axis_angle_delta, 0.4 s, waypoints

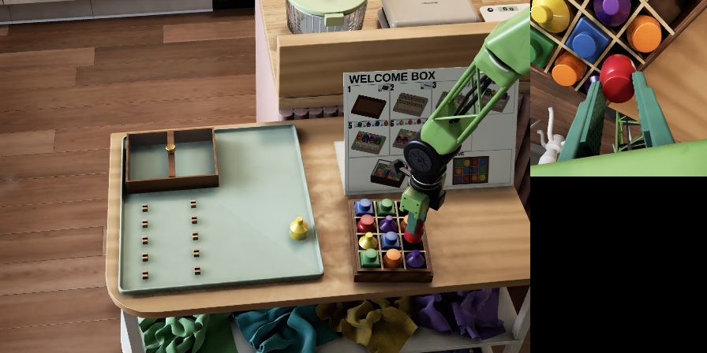R 588 -66 93, 0 0 -100, -6 -100 0, 30. Base. Camera 253 1066 1436, 38 -58 -72, -84 -54 0

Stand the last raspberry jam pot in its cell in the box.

position: -0.1 0.0 -3.6; rotation: 0.00 0.99 -0.16 0.2; gripper: 0.1
base: 0.0 0.0 0.0
